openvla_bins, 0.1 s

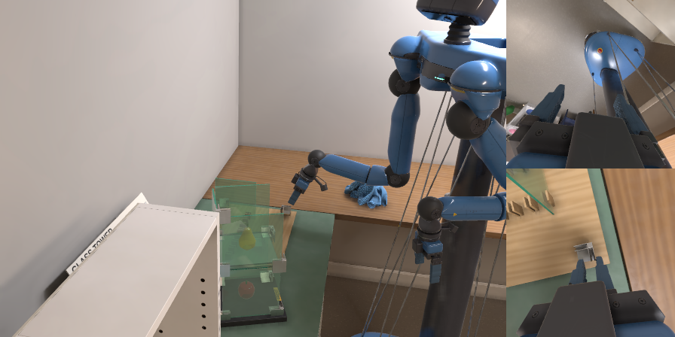R 170 135 2125, -41 78 47, 28 -38 88, 22. L 556 323 1586, 10 90 42, -14 -40 91, 94. Base. Camera 1060, 2 -92 -40

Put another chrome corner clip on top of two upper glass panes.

127 131 130 128 126 127 59 128 128 128 128 128 128 255 128 128 128
